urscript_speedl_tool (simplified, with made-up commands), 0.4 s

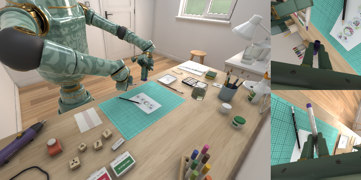R -44 386 599, 12 75 66, 15 -67 73, 10. L 52 355 614, -12 57 -81, 57 71 41, 12. Camera 515, 1 58 82, 100 -1 0

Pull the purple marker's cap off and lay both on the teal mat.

right: speedl(in_tool([-0.020, -0.096, 0.008, 0.55, 0.25, 0.27]), a=5)
right: rq_move(254)
left: speedl(in_tool([0.046, 0.125, -0.026, -0.64, 0.25, 0.08]), a=5)
left: rq_move(255)
